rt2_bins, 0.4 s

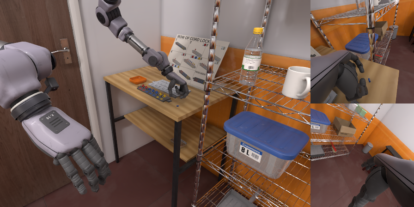R 167 -271 969, 0 0 -100, 100 0 0, 96, tips 15 -12 123, 26 105 124, 5 106 125, -16 106 122, -40 102 103. L 209 381 835, 8 -39 -92, -95 -31 5, 5, tips 15 -32 108, 22 -62 110, 5 -43 74, -11 -40 66, -27 -38 59. Base. Camera 423 -503 1273, -32 83 -45, 94 35 -1

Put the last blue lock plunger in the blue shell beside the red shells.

0 128 128 128 128 128 128 0 128 128 128 128 128 128 128 128 128 128 128 128 128 128 128 128 128 120 125 131 141 241 128 128 128 128 128 128 128 128 128 128 128 128 128 128 128 128 128 128
